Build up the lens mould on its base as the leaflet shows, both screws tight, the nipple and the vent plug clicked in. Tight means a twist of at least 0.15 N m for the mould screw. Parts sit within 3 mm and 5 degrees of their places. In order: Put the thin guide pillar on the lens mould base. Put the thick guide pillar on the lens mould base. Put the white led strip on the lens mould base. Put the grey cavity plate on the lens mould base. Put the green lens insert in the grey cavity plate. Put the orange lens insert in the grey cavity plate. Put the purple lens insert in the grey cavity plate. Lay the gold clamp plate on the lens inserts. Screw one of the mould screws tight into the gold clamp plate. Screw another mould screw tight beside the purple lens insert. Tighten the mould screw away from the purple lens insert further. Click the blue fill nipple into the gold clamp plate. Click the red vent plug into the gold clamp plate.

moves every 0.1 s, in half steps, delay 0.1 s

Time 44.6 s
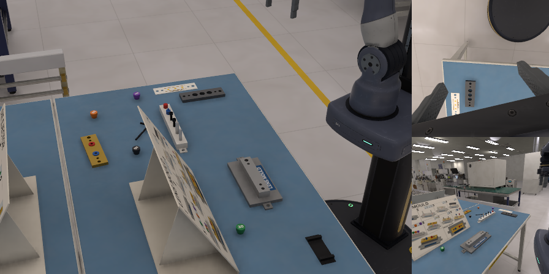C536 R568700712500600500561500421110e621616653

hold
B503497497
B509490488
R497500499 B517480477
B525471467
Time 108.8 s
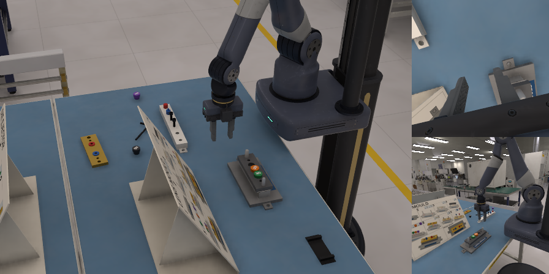C536 R512759613500600500596500528042e542625635

R431506585
R428506584
R428506584
R430506583
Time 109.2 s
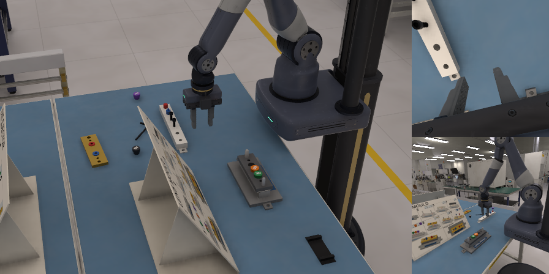C536 R497760631500600500596500528042e533627645

R428506584501502502500
R428506584
R428506584
R430508583
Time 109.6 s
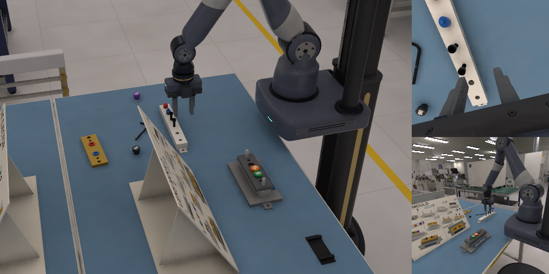C536 R482761649500600500596500527042e525630655

R428508584
R430506583500500500500
R430506583
R430506583
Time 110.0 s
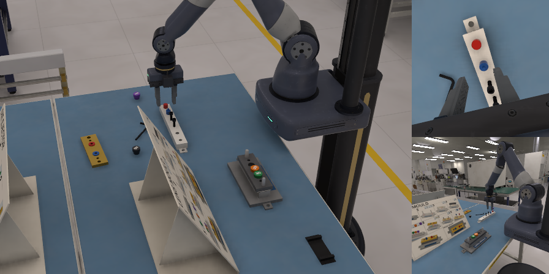C536 R467763667500600500596500527042e517636665

R430506583
R430506583
R432508582501502502500
R434510578
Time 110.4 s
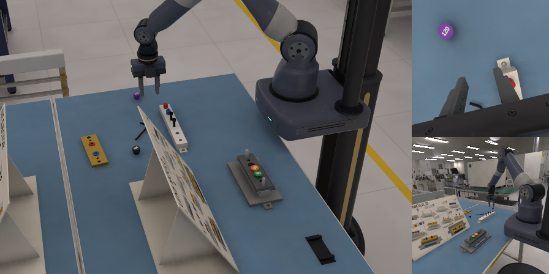C536 R452764686500600500596500527042e509645675

R442514568
R459518550
R476518530
R490510511
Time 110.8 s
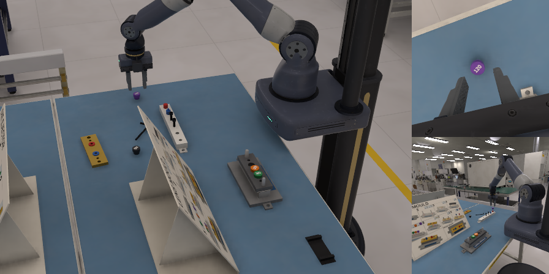C536 R442768697500600500596500526042e504654681

R499504503
R501498502
hold
hold
hold
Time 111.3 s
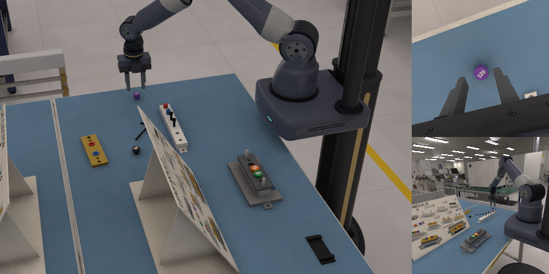C536 R442769698500600500596500526042e503654681

R503498498
hold
hold
R502498499
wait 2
R502512499
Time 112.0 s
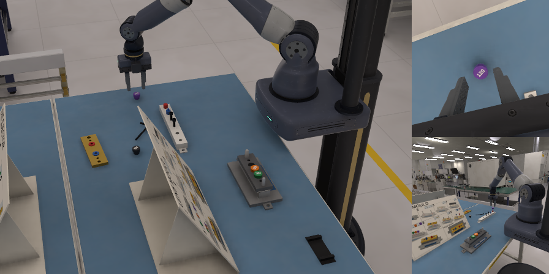C536 R442768697499600500596500526042e504654681

R503526498
R503530498
R502526499
R500516500500500500500
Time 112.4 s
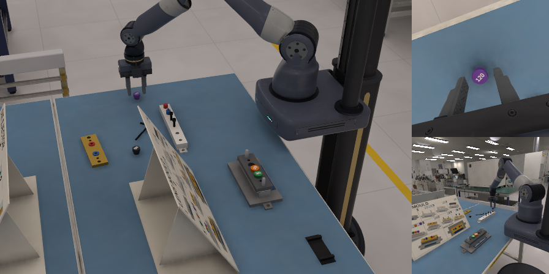C536 R442774697500600500596500526042e501658682

hold
hold
R504498500500500500460
R503498501500500500460
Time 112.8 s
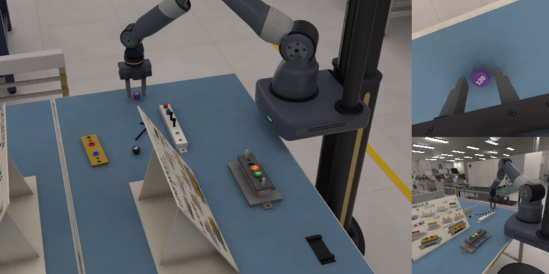C536 R442775697500600500596500526038e501658682

R503498501500500500463
hold
hold
hold
R502496499
